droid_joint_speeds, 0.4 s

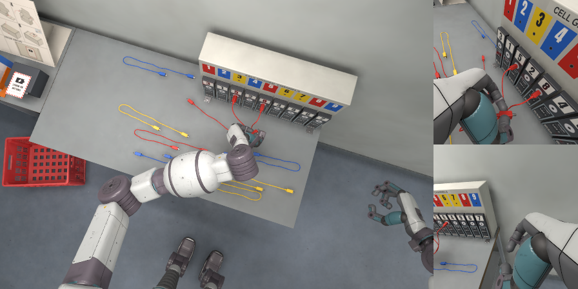R joints 63 76 -66 97 109 -40 16, 653 -404 263, -8 59 -80, 100 5 -7, 13, tips 24 34 133, 26 82 135, 9 54 93. L joints 45 21 -47 104 13 -101 139, 713 33 172, 45 -46 -77, -22 -89 40, 0, tips 24 -42 134, 27 -69 136, 9 -55 79. Torso joints 567. Base. Camera 463 57 1286, 14 7 -99, 43 -90 -1

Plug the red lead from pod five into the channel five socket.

[0.00, 0.00, 0.00, 0.00, 0.00, 0.00, 0.00, 0.89, 0.000, 0.000, 0.000, 0.000, 0.000, 0.000, 0.000, 0.000, 0.000, 0.06, -0.22, 0.32, -0.17, 0.08, -0.26, 0.39, 1.00, 0.000, 0.000, 0.000, 0.000, 0.000, 0.000, 0.000, 0.000, 0.000, 0.000, 0.000, 0.000, 0.000]
